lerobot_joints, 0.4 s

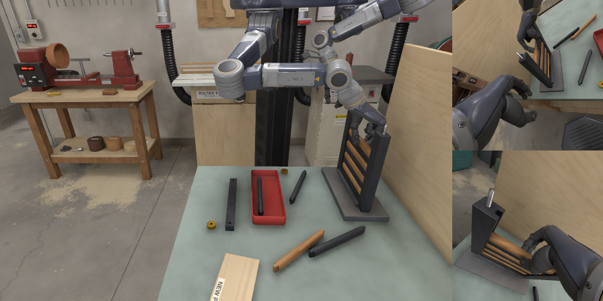R joints 49 67 -90 96 77 -57 -15, 478 -92 202, -3 1 -100, 51 86 -1, 12, tips 15 31 124, 24 57 125, 7 58 125, -10 43 56, -22 41 51. L joints -14 106 -115 132 65 -92 149, 254 3 247, -1 0 -100, -100 0 1, 33, tips 15 -23 124, 23 -71 125, 6 -70 125, -10 -41 66, -22 -39 59. Torso joints 690. Base. Camera 973 -790 578, -80 37 -47, 44 90 -3
{"right_j1.pos": 48.9, "right_j2.pos": 66.7, "right_j3.pos": -90.5, "right_j4.pos": 96.4, "right_j5.pos": 76.8, "right_j6.pos": -56.7, "right_j7.pos": -14.6, "right_grip.pos": 12, "right_thumb_x.pos": 15.3, "right_thumb_y.pos": 30.7, "right_thumb_z.pos": 124.5, "right_index_x.pos": 23.8, "right_index_y.pos": 57.1, "right_index_z.pos": 125.2, "right_middle_x.pos": 6.8, "right_middle_y.pos": 57.6, "right_middle_z.pos": 125.0, "right_ring_x.pos": -10.3, "right_ring_y.pos": 43.0, "right_ring_z.pos": 56.0, "right_little_x.pos": -22.2, "right_little_y.pos": 41.5, "right_little_z.pos": 50.5, "left_j1.pos": -14.4, "left_j2.pos": 105.8, "left_j3.pos": -115.4, "left_j4.pos": 131.7, "left_j5.pos": 64.9, "left_j6.pos": -91.9, "left_j7.pos": 149.1, "left_grip.pos": 34, "left_thumb_x.pos": 14.9, "left_thumb_y.pos": -22.5, "left_thumb_z.pos": 124.1, "left_index_x.pos": 23.4, "left_index_y.pos": -70.8, "left_index_z.pos": 125.4, "left_middle_x.pos": 6.3, "left_middle_y.pos": -70.5, "left_middle_z.pos": 125.3, "left_ring_x.pos": -9.6, "left_ring_y.pos": -40.5, "left_ring_z.pos": 66.1, "left_little_x.pos": -21.8, "left_little_y.pos": -39.5, "left_little_z.pos": 59.1, "t1.pos": 690.0, "forward.pos": 0.0, "left.pos": 0.0, "turn_left.pos": 0.0}

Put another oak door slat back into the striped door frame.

{"right_j1.pos": 48.9, "right_j2.pos": 66.7, "right_j3.pos": -90.2, "right_j4.pos": 96.6, "right_j5.pos": 76.8, "right_j6.pos": -57.0, "right_j7.pos": -14.6, "right_grip.pos": 0, "right_thumb_x.pos": 15.3, "right_thumb_y.pos": 32.6, "right_thumb_z.pos": 124.0, "right_index_x.pos": 23.3, "right_index_y.pos": 56.2, "right_index_z.pos": 124.7, "right_middle_x.pos": 6.7, "right_middle_y.pos": 57.2, "right_middle_z.pos": 124.5, "right_ring_x.pos": -10.6, "right_ring_y.pos": 42.4, "right_ring_z.pos": 55.6, "right_little_x.pos": -21.8, "right_little_y.pos": 41.5, "right_little_z.pos": 50.4, "left_j1.pos": -14.4, "left_j2.pos": 105.8, "left_j3.pos": -115.4, "left_j4.pos": 131.7, "left_j5.pos": 64.9, "left_j6.pos": -91.9, "left_j7.pos": 149.1, "left_grip.pos": 35, "left_thumb_x.pos": 15.0, "left_thumb_y.pos": -22.6, "left_thumb_z.pos": 124.1, "left_index_x.pos": 23.3, "left_index_y.pos": -70.7, "left_index_z.pos": 125.4, "left_middle_x.pos": 6.3, "left_middle_y.pos": -70.4, "left_middle_z.pos": 125.3, "left_ring_x.pos": -9.7, "left_ring_y.pos": -40.6, "left_ring_z.pos": 65.5, "left_little_x.pos": -21.6, "left_little_y.pos": -39.5, "left_little_z.pos": 59.1, "t1.pos": 690.3, "forward.pos": 0.1, "left.pos": 0.1, "turn_left.pos": 0.0}
